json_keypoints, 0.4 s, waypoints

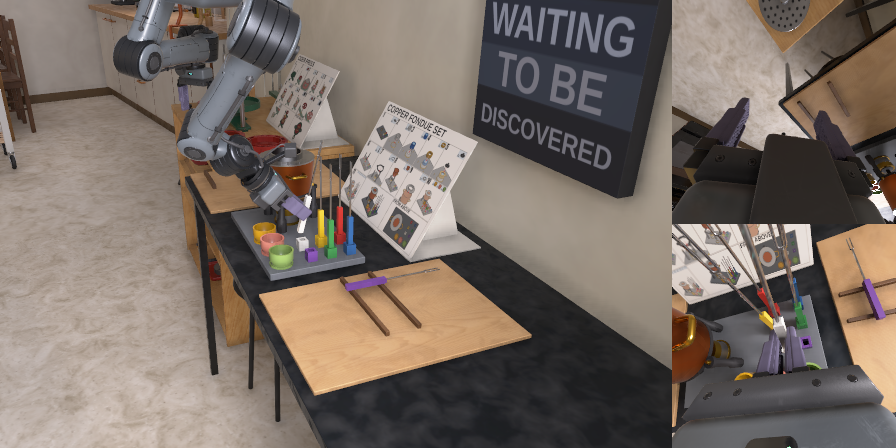R 32 -303 127, 71 -7 -70, -21 -97 -12, 10. L 100 430 196, 0 0 -100, 50 -87 0, 94. Base. Camera -572 -1331 633, 51 76 -41, 83 -56 1
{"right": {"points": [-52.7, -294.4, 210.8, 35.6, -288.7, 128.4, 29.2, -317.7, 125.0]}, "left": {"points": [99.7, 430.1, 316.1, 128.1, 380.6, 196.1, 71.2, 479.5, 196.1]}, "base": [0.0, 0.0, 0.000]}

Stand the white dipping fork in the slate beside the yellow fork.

{"right": {"points": [-45.8, -266.0, 178.8, 48.6, -263.8, 103.6, 43.2, -288.9, 100.6]}, "left": {"points": [100.4, 429.8, 315.9, 128.7, 380.2, 195.9, 71.9, 479.0, 195.8]}, "base": [0.0, 0.1, 0.000]}
